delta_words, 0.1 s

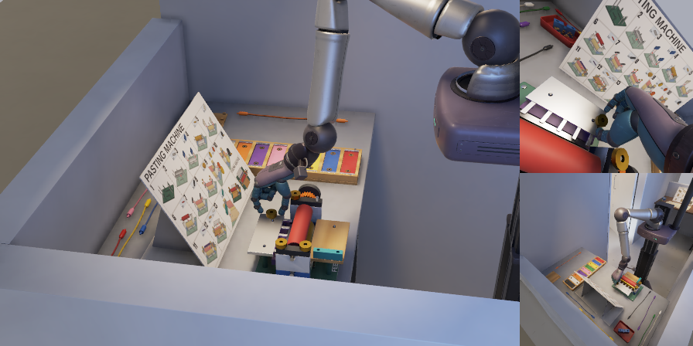R -2 1061 1477, 0 100 0, -98 0 20, 22, tips 15 21 124, 15 72 125, 7 43 74, -10 40 66, -22 39 59. Base. Camera 1156, -1 54 84, 100 3 0

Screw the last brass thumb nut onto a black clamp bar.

R right 1 down 6 open 1t500500500i500500500m500500500r500500499l500500499 B500500500
